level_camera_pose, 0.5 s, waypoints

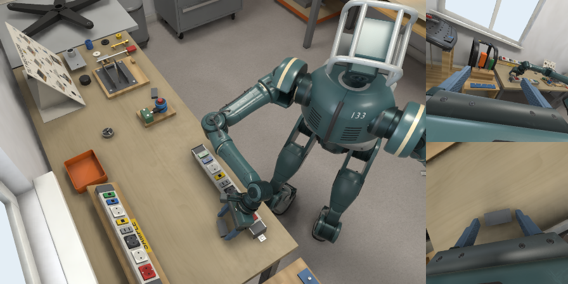R 19 1105 510, -51 85 -14, -26 0 97, 78. L 631 857 349, -98 7 -20, -21 -15 97, 110. Base. Camera 1893, -2 78 62, 100 2 0
R505776377449585486474500597078 L658714337402507480479485597110 B500500500

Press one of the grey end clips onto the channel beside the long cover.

R504779378448584486474500597051
